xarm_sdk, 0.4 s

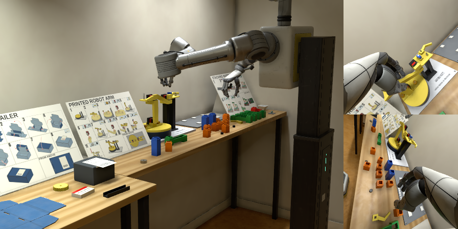R 511 -367 184, -4 -4 -100, 62 78 -6, 37, tips 14 26 134, 26 81 135, 7 76 136, -11 44 71. L 629 135 295, 3 0 -100, -96 26 -3, 20, tips 16 -32 134, 25 -68 135, 7 -69 135, -11 -44 71. Base. Camera -759 2057 604, 57 -80 -20, -82 -58 0
right.set_servo_cartesian([510.7, -367.2, 184.0, -176.6, -0.3, 141.7])
right.set_gripper_position(301)
right.move_thumb(14.5, 25.6, 134.0)
right.move_index(25.8, 80.8, 135.4)
right.move_middle(6.5, 76.3, 135.6)
right.move_ring(-10.8, 43.6, 70.9)
left.set_servo_cartesian([629.4, 134.9, 294.9, -178.5, 0.5, -105.3])
left.set_gripper_position(163)
left.move_thumb(15.6, -32.3, 134.1)
left.move_index(25.4, -68.2, 135.2)
left.move_middle(6.8, -68.7, 135.4)
left.move_ring(-11.2, -43.6, 71.1)
base.move(0.0, 0.0, 0.0)

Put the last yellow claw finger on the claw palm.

right.set_servo_cartesian([502.5, -402.8, 112.6, -174.7, -0.3, 147.3])
right.set_gripper_position(165)
right.move_thumb(15.5, 33.1, 134.0)
right.move_index(25.8, 69.0, 135.5)
right.move_middle(6.5, 67.8, 135.6)
right.move_ring(-10.8, 44.1, 70.7)
left.set_servo_cartesian([573.7, 237.4, 309.8, -179.7, 0.0, -124.0])
left.set_gripper_position(164)
left.move_thumb(15.4, -31.6, 134.1)
left.move_ring(-11.1, -43.5, 70.6)
